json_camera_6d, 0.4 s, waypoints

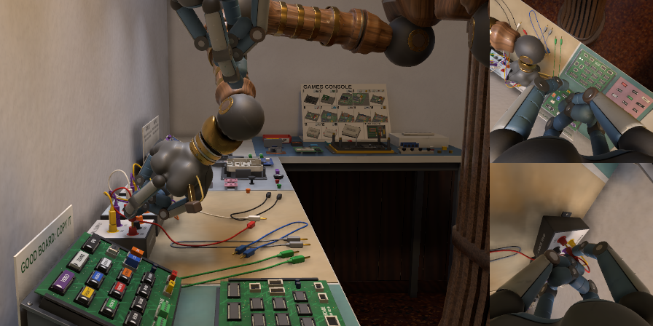R -208 92 1081, -71 61 35, -61 -79 12, 0, tips 0 20 148, 14 1 176, 0 -25 107, -12 1 175. L -11 -130 800, 21 86 47, 97 -12 -22, 0, tips 0 -20 149, 20 0 179, 0 24 107, -20 0 179. Base. Camera 383, 0 -98 -18
{"right": {"position": [-0.208, 0.092, 1.081], "rotation": [-0.352, 0.127, -0.927, -0.607, -0.785, 0.123], "gripper": 0.000, "thumb": [0.000, 0.020, 0.148], "index": [0.014, 0.001, 0.176], "middle": [0.000, -0.025, 0.107], "ring": [-0.012, 0.001, 0.175]}, "left": {"position": [-0.011, -0.130, 0.800], "rotation": [0.134, -0.499, 0.856, 0.969, -0.116, -0.219], "gripper": 0.000, "thumb": [0.000, -0.020, 0.149], "index": [0.020, 0.000, 0.179], "middle": [0.000, 0.024, 0.107], "ring": [-0.020, 0.000, 0.179]}, "base": [0.000, 0.000, 0.000]}

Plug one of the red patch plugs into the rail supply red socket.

{"right": {"position": [-0.208, 0.106, 1.084], "rotation": [-0.352, 0.127, -0.927, -0.608, -0.785, 0.123], "gripper": 0.000, "thumb": [0.000, 0.026, 0.141], "index": [0.004, 0.000, 0.169], "middle": [0.000, -0.026, 0.113], "ring": [-0.001, 0.000, 0.169]}, "left": {"position": [-0.011, -0.130, 0.800], "rotation": [0.134, -0.499, 0.856, 0.969, -0.116, -0.219], "gripper": 0.000, "thumb": [0.000, -0.026, 0.144], "index": [0.020, 0.000, 0.179], "middle": [0.000, 0.026, 0.113], "ring": [-0.020, 0.000, 0.178]}, "base": [0.000, 0.000, 0.000]}
